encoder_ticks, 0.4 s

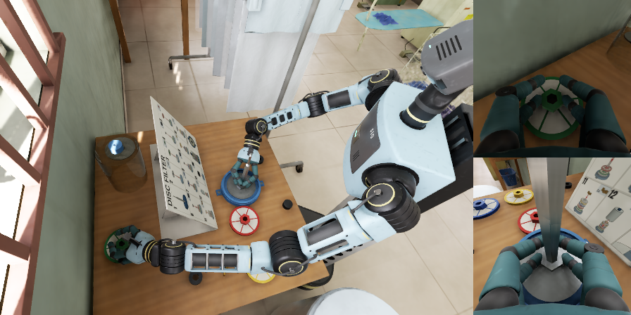R joints 37 16 -59 86 -93 54 -149, 420 132 52, -10 86 -50, 99 12 -1, 0, tips 19 -9 126, 19 5 125, -19 22 130, -19 -22 131. L joints 35 27 2 48 -126 33 -128, 706 473 37, 87 -1 -50, -1 -100 0, 20, tips 19 18 131, 19 -18 131, -19 -23 132, -19 23 133. Torso joints 685. Base. Camera 392 594 848, 9 -58 -81, -93 -33 13
2465,2235,1382,3025,994,2658,351,0,19,-9,126,19,5,125,-19,22,130,-19,-22,131,2444,2361,2072,2596,611,2422,587,20,19,18,131,19,-18,131,-19,-23,132,-19,23,133,685,0,0,2048

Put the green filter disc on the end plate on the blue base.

2458,2301,1408,3092,1015,2678,364,100,19,-59,131,19,59,131,-19,62,130,-19,-61,130,2425,2408,2091,2756,604,2570,645,20,19,18,132,19,-18,131,-19,-7,127,-19,8,128,685,0,0,2048
